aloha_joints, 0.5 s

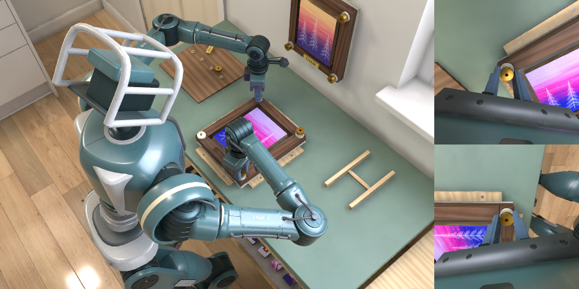R joints 69 29 -77 129 -103 103 164, 302 -67 63, 0 1 -100, -93 -37 0, 25. L joints 86 36 -90 87 87 -88 -165, 514 174 63, -1 -1 -100, -58 -82 1, 25. Torso joints 348. Base. Camera -62 -739 1261, 24 54 -81, 87 -49 -7
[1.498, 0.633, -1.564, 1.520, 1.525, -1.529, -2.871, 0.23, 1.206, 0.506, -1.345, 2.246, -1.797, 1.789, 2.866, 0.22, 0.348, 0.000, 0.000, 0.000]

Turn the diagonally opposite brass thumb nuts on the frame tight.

[1.484, 0.631, -1.545, 1.514, 1.520, -1.537, -1.895, 0.36, 1.268, 0.517, -1.404, 2.244, -1.769, 1.731, 1.882, 0.36, 0.349, 0.000, 0.000, 0.000]
